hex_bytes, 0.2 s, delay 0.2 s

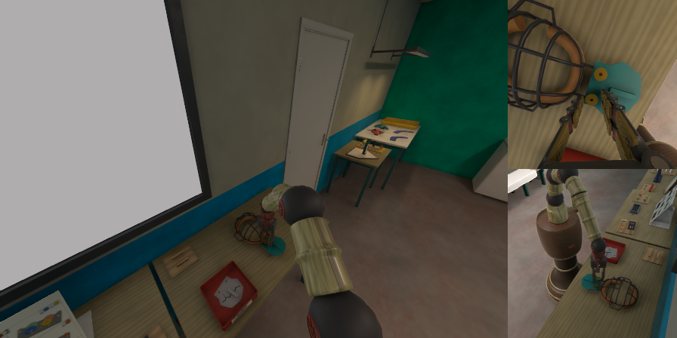R 73 859 625, 0 100 0, 92 0 -40, 37. Base. Camera 1770, 0 51 86, 100 0 0

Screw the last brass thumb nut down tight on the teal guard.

8028077FA7FE7FC7F1D4A800800800
